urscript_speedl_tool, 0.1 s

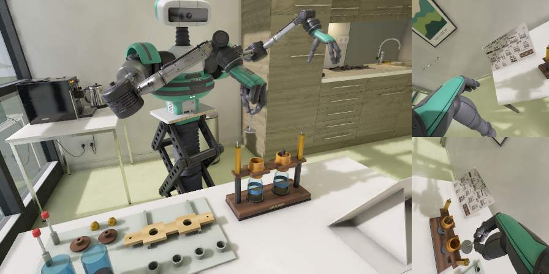R 134 200 694, -1 100 1, 85 2 -52, 5, tips 14 35 124, 24 55 126, 6 54 125, -10 43 56, -22 41 51. L 521 104 1096, 0 100 0, -61 0 79, 96, tips 15 12 123, 21 -106 124, 4 -106 125, -13 -107 122, -28 -104 102. Base. Camera 1309, -2 38 92, 100 5 0

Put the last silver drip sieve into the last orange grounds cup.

speedl(in_tool([0.031, 0.039, 0.179, 0.00, 0.00, 0.00]), a=5) # right
rq_move(255) # right
set_thumb([0.001, 0.012, 0.000]) # right
set_index([0.000, 0.000, 0.000]) # right
set_middle([0.000, 0.000, 0.000]) # right
set_ring([0.000, 0.000, 0.000]) # right
set_little([0.000, 0.000, 0.000]) # right
speedl(in_tool([0.000, 0.000, 0.000, 0.00, 0.00, 0.00]), a=5) # left
rq_move(0) # left
set_thumb([0.000, 0.000, 0.000]) # left
set_index([0.000, 0.000, 0.000]) # left
set_middle([0.000, 0.000, 0.000]) # left
set_ring([0.000, 0.000, 0.000]) # left
set_little([0.000, 0.000, 0.000]) # left
set_base([0.000, 0.000, 0.00])
